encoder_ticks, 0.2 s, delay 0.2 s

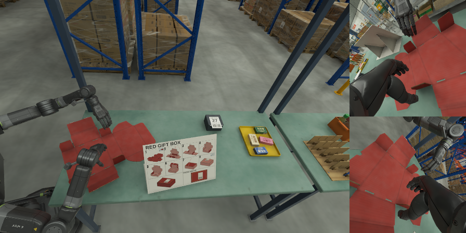R joints 77 41 -35 95 87 -92 -40, 549 -197 132, 22 -2 -98, 18 98 2, 71, tips 15 4 124, 21 89 125, 4 91 125, -12 91 122, -27 91 108. L joints 93 13 -48 55 84 -90 -44, 637 52 132, 4 1 -100, -16 99 0, 75, tips 15 -1 124, 21 -92 126, 4 -90 125, -13 -91 122, -28 -96 107. Torso joints 174. Base. Camera 539 -802 1014, 45 54 -71, 82 -56 9
2924,2517,1654,3128,3043,1000,1597,71,15,4,124,21,89,125,4,91,125,-12,91,122,-27,91,108,3109,2199,1506,2673,3005,1022,1549,75,15,-1,124,21,-92,126,4,-90,125,-13,-91,122,-28,-96,107,174,0,0,2048

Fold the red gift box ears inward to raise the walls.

2734,2681,1757,3469,3050,1120,1622,48,15,18,124,21,75,125,4,78,125,-12,74,122,-28,80,109,3076,2210,1507,2702,3014,1020,1483,46,15,-17,124,21,-75,126,4,-77,125,-13,-78,122,-28,-78,110,174,0,0,2048
